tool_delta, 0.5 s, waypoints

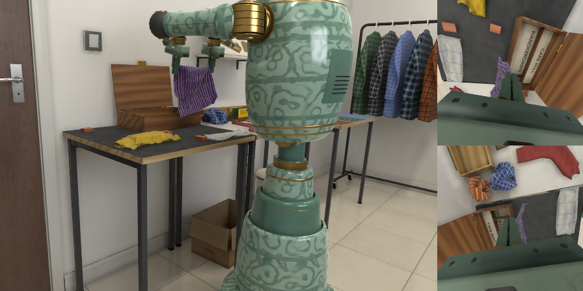R -38 8 1723, -8 98 21, 75 20 -64, 2. L -193 19 1555, -11 98 19, -74 -20 64, 2. Base. Camera 1094, 1 22 98, 100 -4 0

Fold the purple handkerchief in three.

R498500499500500500501 L499500500500500500501 B500500500
